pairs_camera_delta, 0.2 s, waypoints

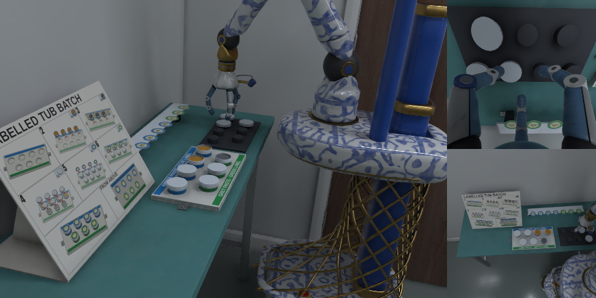R 2 -128 1558, -6 92 39, -69 25 -68, 66, tips 0 -41 147, 35 20 147, -35 20 147. Base. Camera 578, 6 -91 -40

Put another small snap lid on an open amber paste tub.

position x=+1 y=-9 z=+24 rotation rx=+0.4 ry=+0.0 rz=+0.0 grip=+1 thumb thumb_x=+0 thumb_y=+0 thumb_z=+0 index index_x=+0 index_y=+0 index_z=+0 middle middle_x=+0 middle_y=+0 middle_z=+0
